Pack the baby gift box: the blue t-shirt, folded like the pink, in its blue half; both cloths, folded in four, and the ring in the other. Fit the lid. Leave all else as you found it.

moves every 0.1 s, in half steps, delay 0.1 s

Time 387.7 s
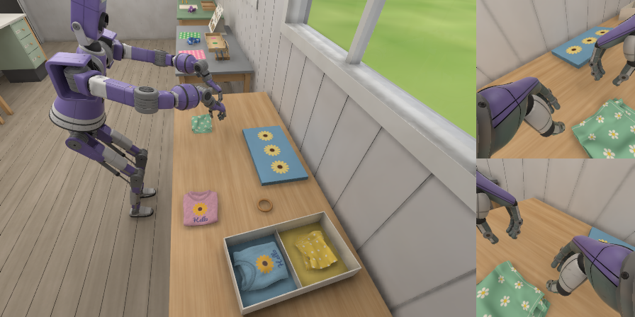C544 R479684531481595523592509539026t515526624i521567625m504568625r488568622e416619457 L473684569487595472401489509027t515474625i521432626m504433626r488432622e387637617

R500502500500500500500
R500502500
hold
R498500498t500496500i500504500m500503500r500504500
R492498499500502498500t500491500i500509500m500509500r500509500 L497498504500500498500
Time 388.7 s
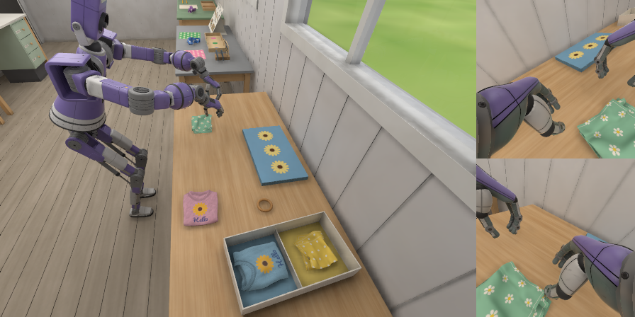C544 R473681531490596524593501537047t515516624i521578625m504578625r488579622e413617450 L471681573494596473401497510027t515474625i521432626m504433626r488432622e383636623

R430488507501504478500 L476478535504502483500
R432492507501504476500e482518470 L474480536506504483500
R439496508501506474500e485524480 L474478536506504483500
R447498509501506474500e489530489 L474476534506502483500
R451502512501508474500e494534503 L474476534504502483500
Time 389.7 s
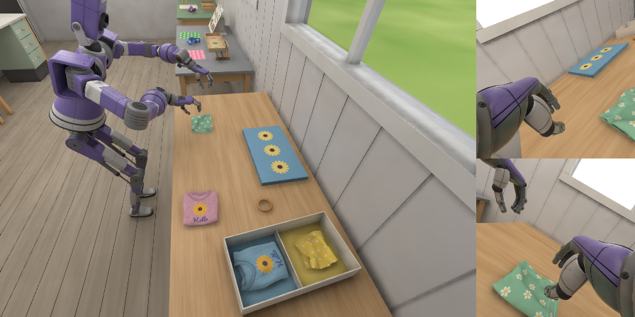C544 R445680536536591521588459526048t515516624i521578625m504578625r488579622e408631445 L459668592524595483405527516027t515474625i521432626m504433626r488432622e360633643

R474540519495512476500 L476476529504498483500
R480546519495512476500 L476474531504498483500
R492552513498508484500e493540539 L478474529506500483500
R501562508e493530527 L477474527506500483500
R511556505 L481478523504498485500
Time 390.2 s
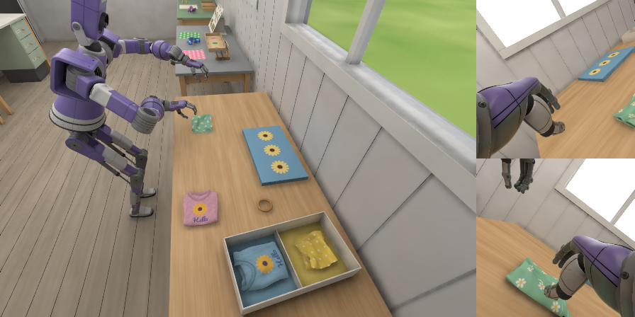C544 R440691541555582513580443519048t515516624i521578625m504578625r488579622e408646458 L453661600539591487410541516027t515474625i521432626m504433626r488432622e348630649

R515546504 L484484518503498490500
R519526504 L490486513501500492500
R519512504 L493492509501500494500
L496496503
L498500500
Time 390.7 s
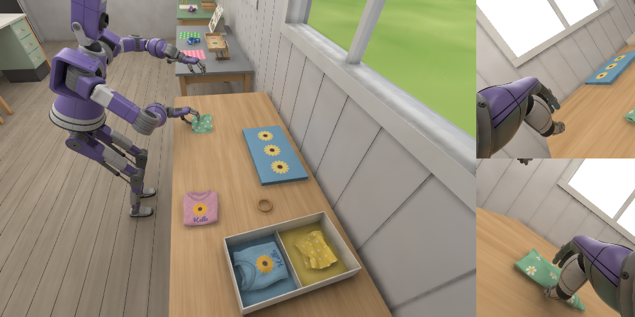C544 R444701542555582513580443519048t515516624i521578625m504578625r488579622e407650461 L450656605549587490415550517027t515474625i521432626m504433626r488432622e341628651

R500500500
hold
Rt500503500i500497500m500497500r500497500
R498502500t500505500i500495500m500495500r500495500
R498504498t500505500r500495500
R496504499t500504500i500495500m500495500r500495500
R496504499t500503500i500495500m500495500r500495500
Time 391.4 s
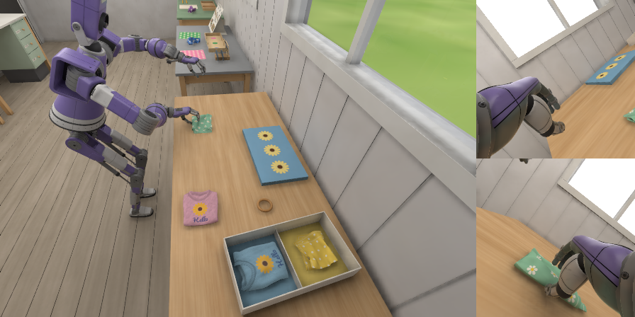C544 R444701542555582513580443519039t515520624i521574625m504574625r488574622e407650461 L450656605549587490415550517027t515474625i521432626m504433626r488432622e340628651

R496504499t500503500m500495500r500495500
R496504499t500503500i500496500m500495500r500495500
R496504499t499503500i500496500m500495500r500495500
R496504501t499503500i500496500m500495500r500495500
R496504501t500504500i500495500m500495500r500495500
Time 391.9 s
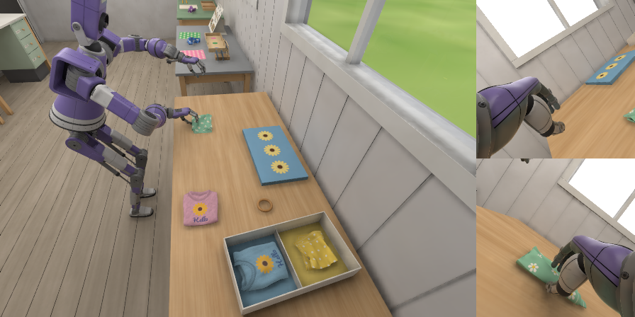C544 R443702542555582513580443519028t515524624i521567625m504566625r488567622e406651460 L450656605549587490415550517027t515474625i521432626m504433626r488432622e340628651

R496504499t500504500i500495500m500495500r500495500
R496504499t500504500i500495500m500495500r500495500
Rt500504500i500495500m500495500r500495500
R496504501t500504500i500495500m500495500r500495500
R496504499t500504500i500495500m500495500r500494500
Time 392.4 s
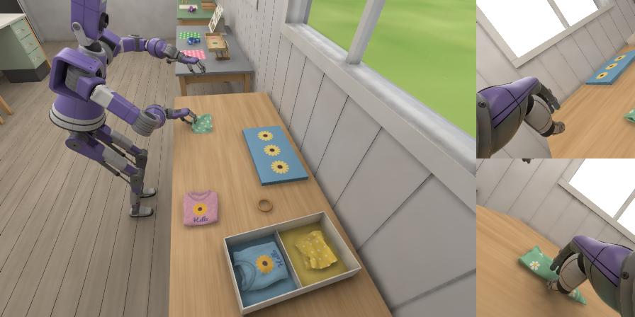C544 R442703542555582513580443519014t515530624i521560625m504559625r488559622e406651460 L450656605549587490415550517027t515474625i521432626m504433626r488432622e340628651

Rt500504500i500495500m500495500r500494500
Rt500504500i500495500m500495500r500494500
Rt500505500i500494500m500494500r500494500
Rt500505500i500494499m500494499
Rt500505500i500494498m500495499
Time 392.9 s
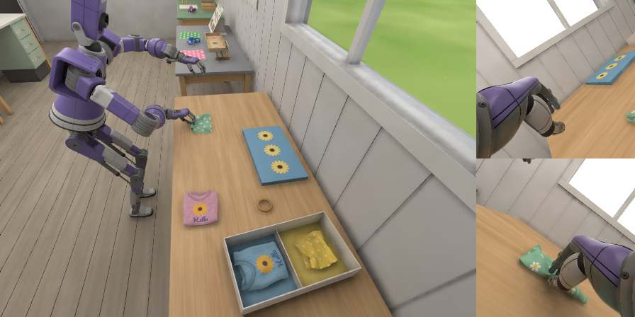C544 R442704541555582513580443519002t515535624i521553626m504551626r488550622e406652460 L450656605549587490415550517027t515474625i521432626m504433626r488432622e340628651

Rt500507499
Rt500504499i499499500m500498499
Rt501516495i498493497m501494497
Rt503527489i498486494m501491495
Rt504534484i498481491m502489494
hold
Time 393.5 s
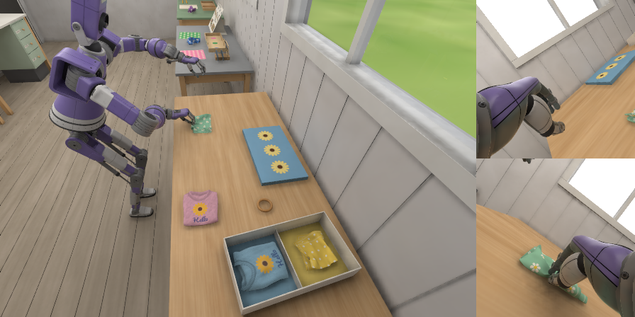C544 R442704541555582513580443519000t515537625i522549625m503549626r488547622e406652460 L450656605549587490415550517027t515474625i521432626m504433626r488432622e340628651

Rm500489494
hold
hold
hold
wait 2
R502500500t503528487i498485493m498491495r500502500
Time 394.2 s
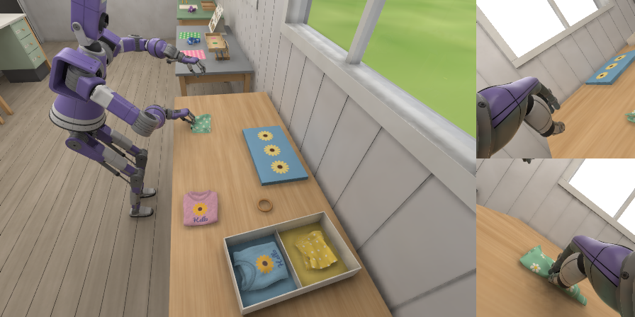C544 R442704541555582513580443519000t515538625i521549625m506549626r488547622e406652460 L450656605549587490415550517027t515474625i521432626m504433626r488432622e340628651

R504498499t501512494i499502500m498502498r499511501e504492503
R504496499t500492499i500514501m499513500r499520500
R504494501t500484500i500518501m501517500r500520500 L500500500
R504494501t500480501i500518500m500515499
R506494501t500489501i500511499m500511500r501506499
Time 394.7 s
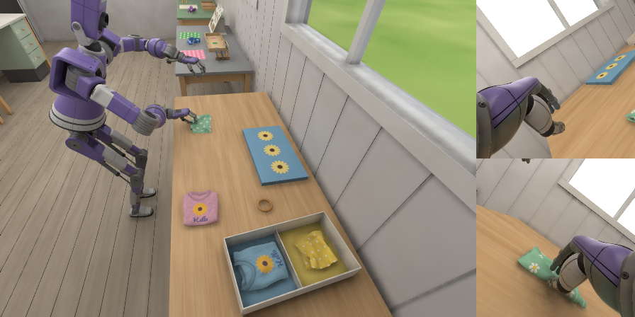C544 R442703542555582513580443519020t515529624i521564626m504563625r487568622e406650461 L450657605549587490415550517027t515474625i521432626m504433626r488432622e340628651

R506496501t500497500i500504499
R504498501
R504498501497500508500
R502500502494502519500
R502502500495502523500
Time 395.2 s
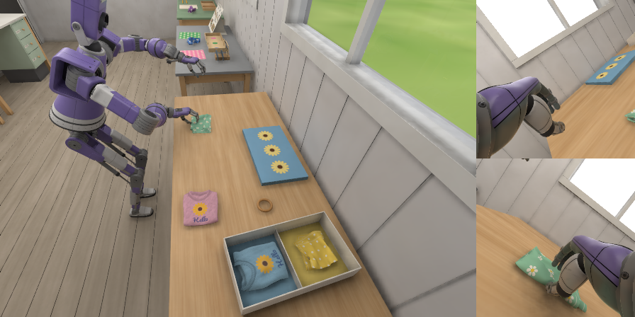C544 R444702542552585512583447519034t515523624i521571625m504571625r488571621e407649461 L450656605549587490415550517027t515474625i521432626m504433626r488432622e340628651

R500502500495502523500
R500502500495500523500e512480500
R502502502495502523500
R504502499495502523500
R504504501495502521500
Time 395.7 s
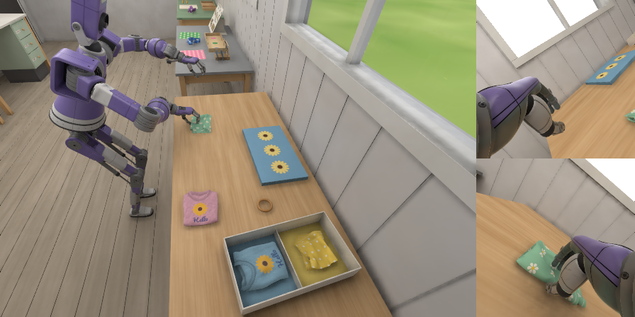C544 R443703542533594507592466520033t515523624i521571625m504571625r488571621e409645460 L450656605549587490415550517027t515474625i521432626m504433626r488432622e340628651

R504504499496502519500
R504504501496500519500
R506504501496502519500
R504506501496502517500
R502504500497500510500
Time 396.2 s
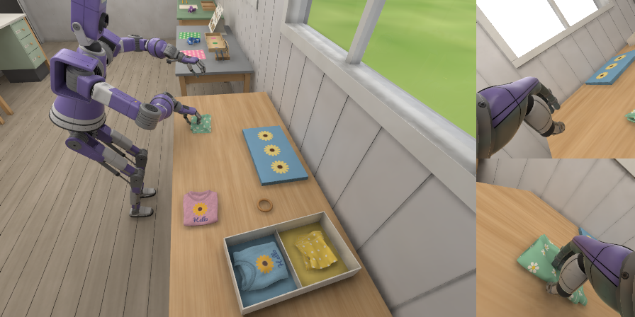C544 R444705542516599503597484519033t514523624i521571625m504571625r488571621e411643461 L450656605549587490415550517027t515474625i521432626m504433626r488432622e340628651

Rt501500501
Rt501499501
hold
R502502500t500502500i500497500m500497500r500498500
Rt500505500i500495500m500495500r500496500
R504504499i500495500m500495500r500496500
R506504501t500505500i500495500m500495500r500496500e503494504
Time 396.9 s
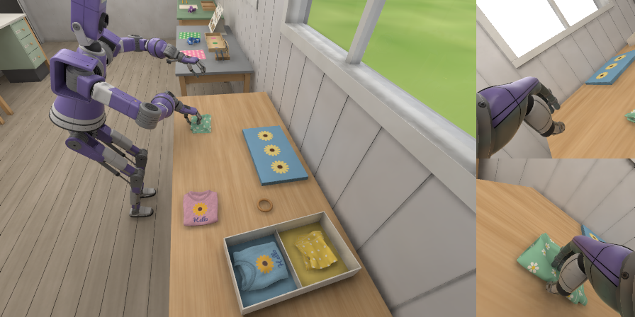C544 R444705542513599502597487520028t515525625i521569625m504568625r488569621e411642462 L450656605549587490415550517027t515474625i521432626m504433626r488432622e340628651

R506504501t500505500i500495500m500495500r500496500
R506504501t500505500i500495500m500495500r500496500
R504504499t500505500i500495500m500495500r500496500
R506504499t500506500i500495500m500495500r500496500
R506506499t500506500i500494500m500495500r500496500
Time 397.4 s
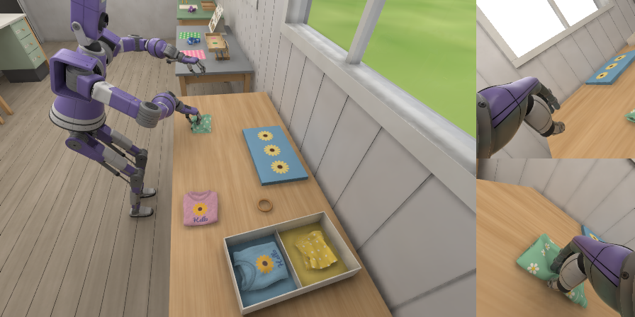C544 R445705542513599502597487520015t515531625i521561626m504561625r488563621e412641462 L450656605549587490415550517027t515474625i521432626m504433626r488432622e340627651

R506506499t500506500i500494500m500495500r500496500
R506506499t500506500i500494500m500495500r500496500
R506506499t500507499i500494499m500495499r500496500
R506506499t500509499i500493499m500494500r500496500
Rt500510499i500493499m500494500r500496500
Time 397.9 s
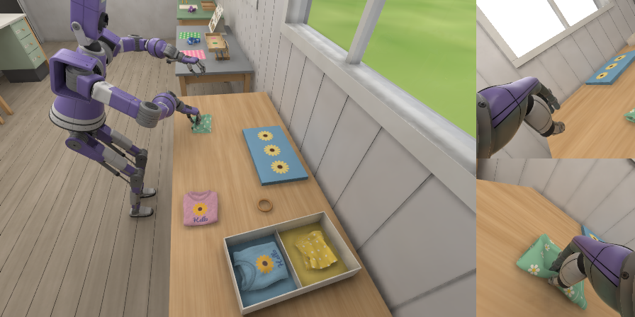C544 R446705542513599503597487520003t515536626i521553626m504553626r488557621e412641462 L449656605549587490415550517027t515474625i521432626m504433626r488432622e340627651

Rt500506498m500494499r500496500
Rt501519494i499491497m500495497r500493500
Rt503531488i498485494m501492495
Rt504541482i497480491m501489494
Rm501489494
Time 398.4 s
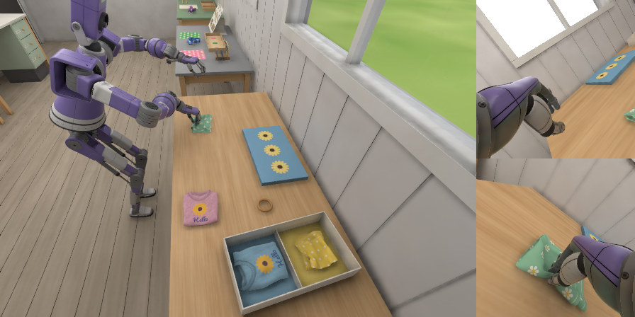C544 R446705542513599503597487520000t515536626i522550626m504551626r488549622e412641462 L450656605549587490415550517027t515474625i521432626m504433626r488432622e340627651

R502508500
hold
hold
hold
R500498498
R502488498
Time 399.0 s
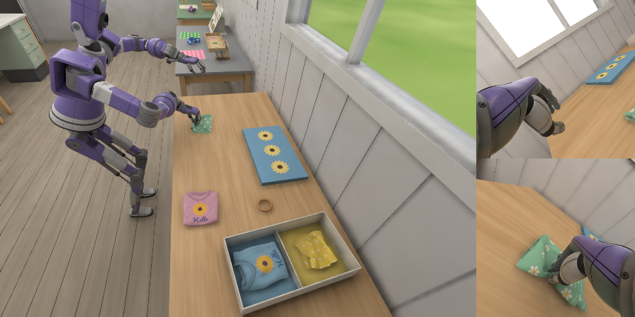C544 R447705542513599502597487520000t514537626i522551626m505551626r488547621e412641463 L450656605549587490415550517027t515474625i521432626m504433626r488432622e340627651

R504474499502500498500
R506458501501500496500
R510448503501498496500e509472495
R512442502499498496500e511466494
R517440504499496496500e509466495
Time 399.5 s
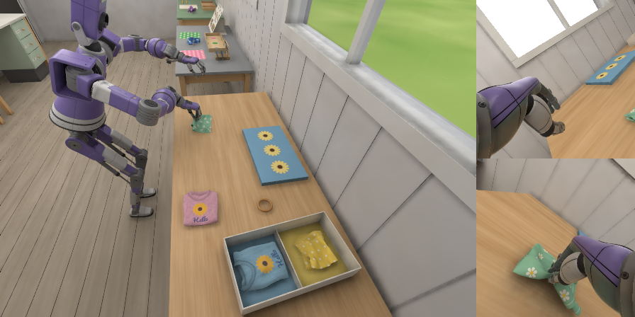C544 R448695542516599503597484520000t514537626i522551626m505551626r488547621e413637461 L450656605549587490415550517027t515474625i521432626m504433626r488432622e340627651

R523442505501496496500e509468495
R529444504501496496500e507468495
R533446504501496496500e508470497
R535442506501496496500
R529446504501496496500
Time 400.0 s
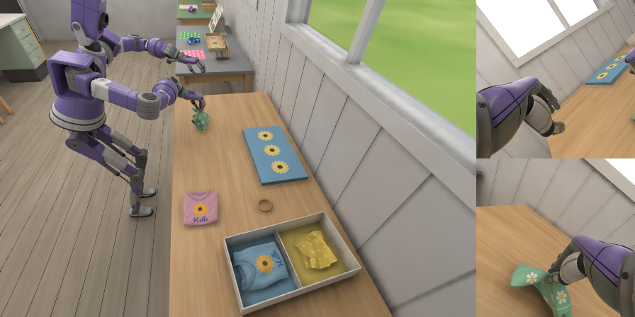C544 R455680543519598505595480524000t514537626i522551626m505551626r488547621e415628460 L450656605549587490415550517027t515474625i521432626m504433626r488432622e340627651

R523438503501496496500
R516440502501496496500
R512438502501496494500e503464496
R510438503501496494500
R506442501501496496500
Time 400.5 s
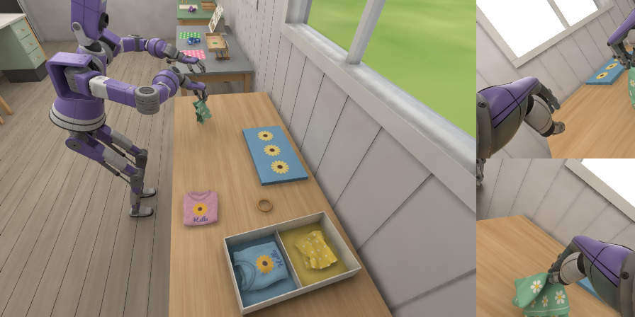C544 R461664544524597507593475527000t514537626i522551626m505551626r488547621e416621459 L450656605549587490415550517027t515474625i521432626m504433626r488432622e340628651

R504452499
R502464500500498498500
R502476500
R500488500
hold
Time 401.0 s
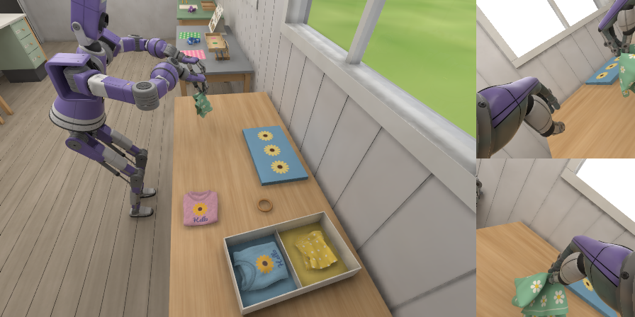C544 R462654544525596507592474529000t514537626i522551626m505551626r488547621e417615458 L450656605549587490415550517027t515474625i521432626m504433626r488432622e340628651

hold
hold
hold
hold
hold
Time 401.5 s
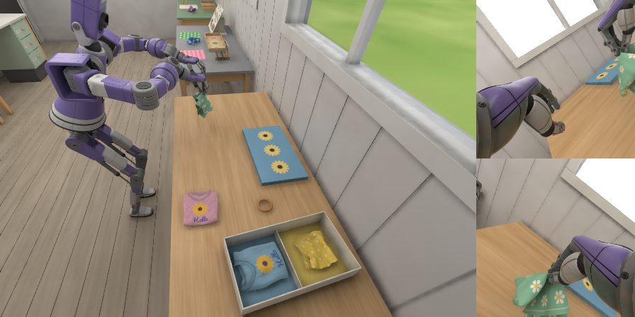C544 R462654544525596507592474529000t514537626i522551626m505551626r488547621e417615458 L450656605549587490415550517027t515474625i521432626m504433626r488432622e340628651

hold
hold
hold
hold
hold
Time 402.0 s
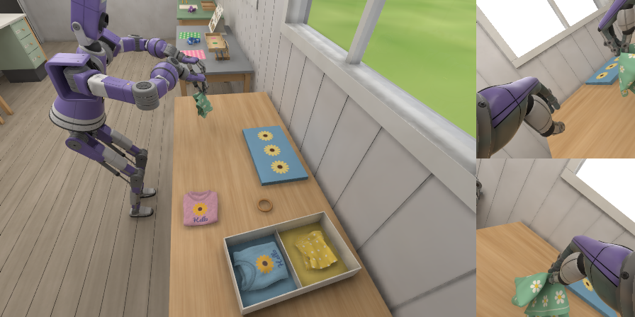C544 R461654544525596507592474529000t514537626i522551626m505551626r488547621e417615458 L450656605549587490415550517027t515474625i521432626m504433626r488432622e340628651

hold
hold
hold
hold
hold
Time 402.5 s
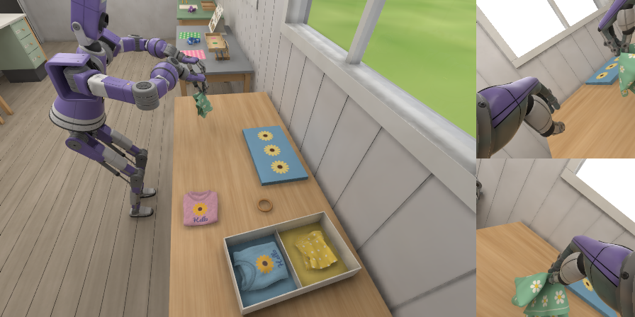C544 R461654544525596507592474529000t514537626i522551626m505551626r488547621e417615458 L450656605549587490415550517027t515474625i521432626m504433626r488432622e340628651

hold
hold
hold
hold
R501498496 L502500498500500502500
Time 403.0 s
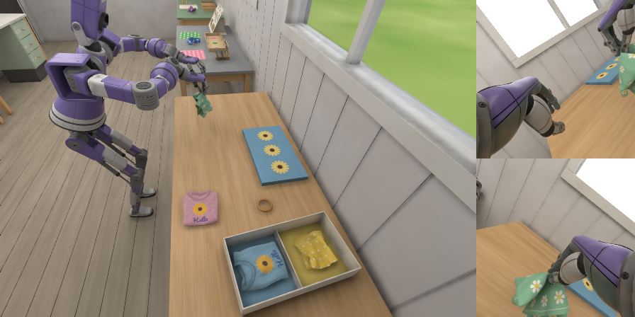C544 R462654544525596507592474529000t514537626i522551626m505551626r488547621e417615458 L450656605549587490415550517027t515474625i521432626m504433626r488432622e340628651

R505486475501500504500 L504498487504504514500t500505500i500495500m500494500r500494500
R510472452499500508500e487474459 L509498473506510528500t500511500i500489500m500489500r500489500
R512464438497500510500 L511496464508512533500t500515500i500484500m500485500r500485500
R510466440495500511500 L512498466508512531500t500517500i500483500m500484500r500483500
R507478463 L505498477505508522500t500518500i500483500m500483500r500484500
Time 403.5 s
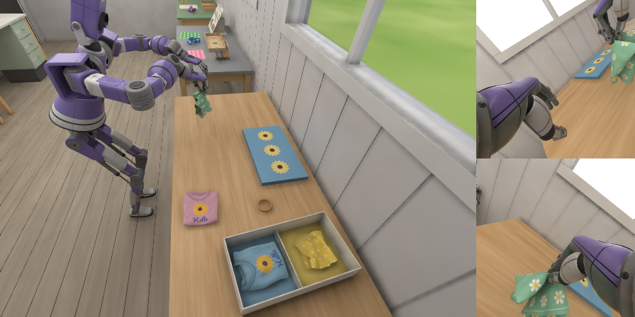C544 R463648534520598506593479529000t514537626i522551626m505551626r488547621e414611451 L451657599531595492408532524052t515487625i521419626m504420626r488419622e348626649

R502492488 L501498492t500517500i500483500m500482500r500482500
Lt500513499i500491500m500487499
Li500494499
hold
hold
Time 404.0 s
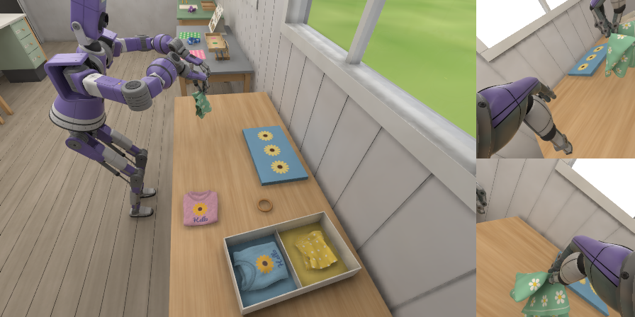C544 R463646531518598505594481529000t514537626i522551626m505551626r488547621e413609448 L451656598525597493407526527093t515507624i521399626m504399625r488398622e354626648

hold
hold
hold
B501498500
B501496500
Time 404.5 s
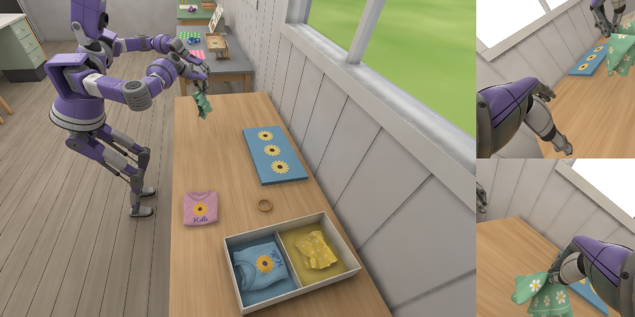C544 R464646531518598505594481529000t514537626i522551626m505551626r488547621e413609448 L451656598525597492407526527095t515508624i521398625m504398625r488398622e354626648

R502500498 B501494500
B502492500
B503490500
B503488501
B503487501
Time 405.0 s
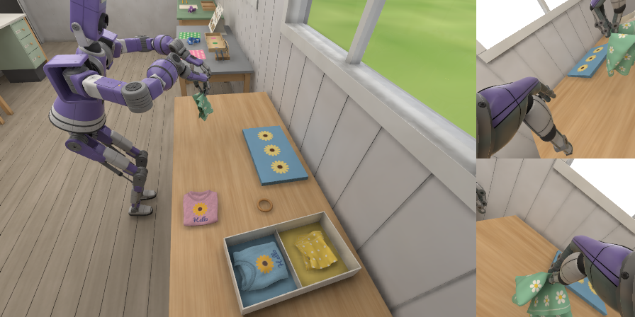C544 R465646527518598505594481529000t514537626i522551626m505551626r488547621e414609444 L453656594525597492407526527095t515508624i521398625m504398625r488398622e355626644

B503485501
B504483500
B505481500
B505479500
B505478501
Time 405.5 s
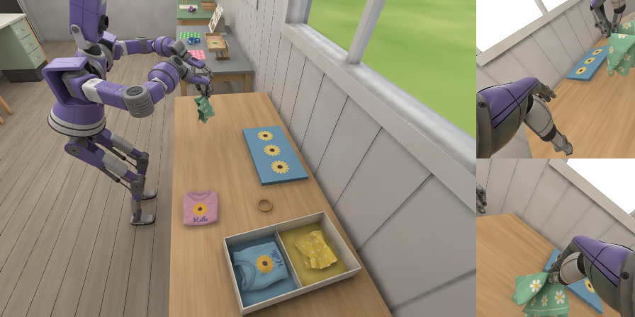C544 R469646519518598505594481529000t514537626i522551626m505551626r488547621e418609436 L456656586525597493407526527095t515508624i521398625m504398625r488398622e358626636

B506476501
B506474501
B507473501
B507472501
B507470501
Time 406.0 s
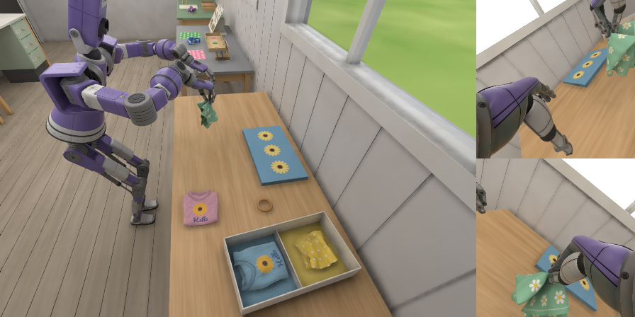C544 R474646507518598505594481530000t514537626i522551626m505551626r488547621e423609424 L461656573525597493407526526095t515508624i521398625m504398625r488398622e363626624

B507468501
B508467501
B508466501
B508465501
B509464501
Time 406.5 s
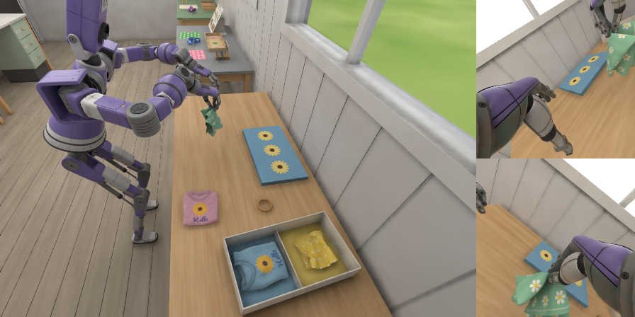C544 R481646491518598505594481530000t514537626i522551626m505551626r488547621e430609409 L468656557525597493407526526095t515508624i521398625m504398625r488398622e370626608

B509463501
B509462501
B509461501
B510461501
B510461501
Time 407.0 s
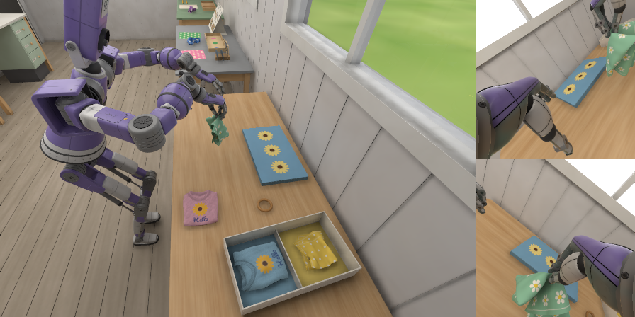C544 R490646472518598505593481530000t514537626i522550626m505551626r488547621e439609390 L476656539525597493407526526095t515508624i521398625m504398625r488398622e377626590

B510460501
B509459501
B510458502
B510458502
B510458501
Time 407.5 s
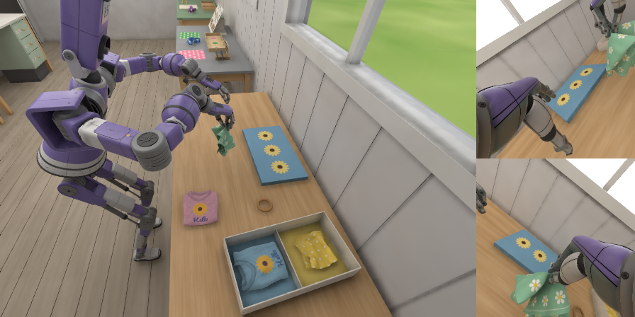C544 R498646453518598506593481531000t514537626i522550626m505551626r488547621e448609371 L485656519525597493407526525095t515508624i521398625m504398625r488398622e386626570

B510458501
B510459501
B510459501
B510459501
B510459501
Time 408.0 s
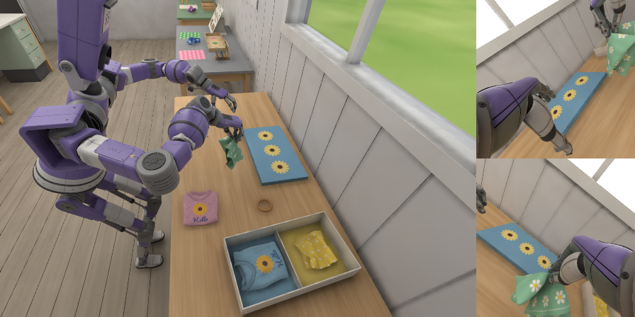C544 R508646433518598506593481531000t514537626i522550626m505551626r488547621e458609350 L494656499525597493407526525095t515508624i521398625m504398625r488398622e395626549

B509460501
B509460502
B509461502
B510461501
B509462501
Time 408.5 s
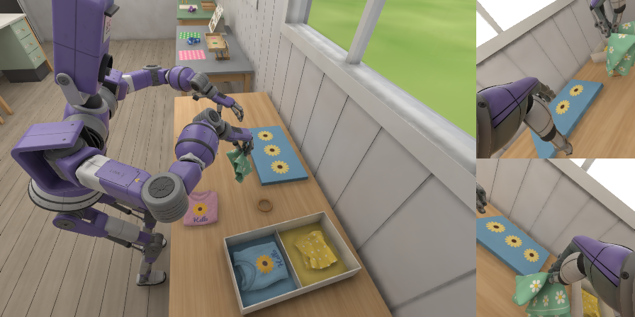C544 R517646413518598506593481532000t514537626i522550626m505551626r488547621e467609330 L502656479525597493407526524095t515508624i521398625m504398625r488398622e403626529

B509463501
B509464501
B509464501
B508465501
B508466501
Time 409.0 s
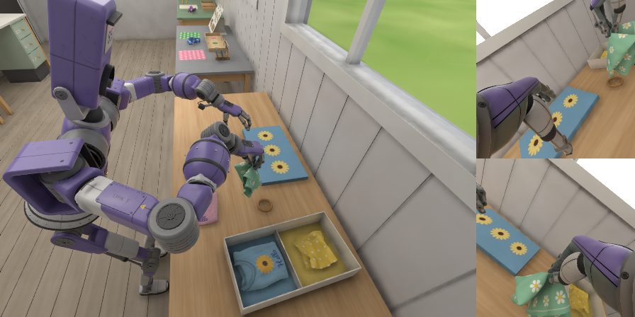C544 R525646396518598506593481532000t514537626i522550626m505551626r488547621e476609312 L511656462525597493406526524095t515508624i521398625m504398625r488398622e411626510

B508468501
B507469501
B507471501
B507472501
B507474501
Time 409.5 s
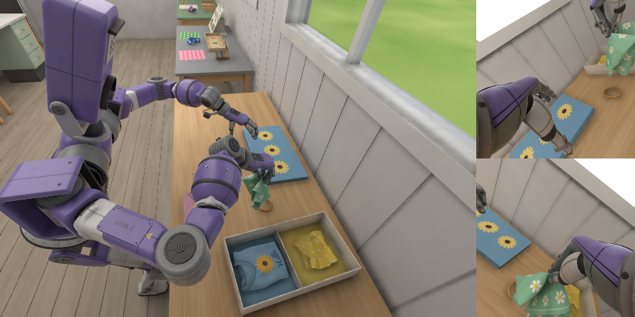C544 R532646380518598506593481532000t514537626i522550626m505551626r488547621e484609297 L517656446525597493406526524095t515508624i521398625m504398625r488398622e418626495

B506475501
B505476500
B505478500
B505480501
B505482501
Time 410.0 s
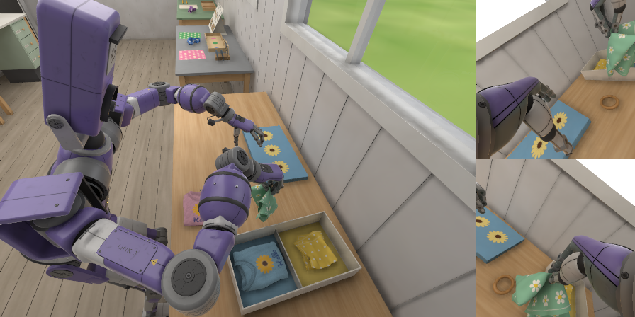C544 R538646369518598506593481533000t514537626i522550626m505551626r488547621e489609285 L523656435525597494406526524095t515508624i521398625m504398625r488398622e423626483

B504483501
B503485500
B503487500
B503490500
B502491500
